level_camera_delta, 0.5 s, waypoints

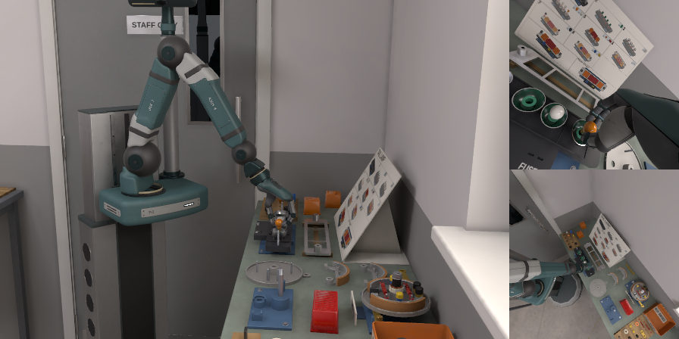R 78 553 1652, -3 100 2, 97 3 -24, 18, tips 15 30 124, 24 62 125, 6 64 125. Base. Camera 627, 0 23 97, 100 -1 0

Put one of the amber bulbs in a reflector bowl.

R500516500501500502485t501508498i500495498m500497499 B500500500
